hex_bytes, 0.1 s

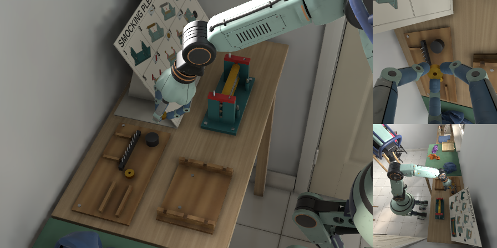R -96 925 896, -38 92 9, 46 28 -84, 19, tips 0 -18 146, 15 9 146, -15 9 147. Base. Camera 1051, -3 73 68, 100 4 0

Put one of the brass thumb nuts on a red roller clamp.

8F17E377B7AC7F2722F8A80080D7F37DB7EA7E980D8007E6800800800
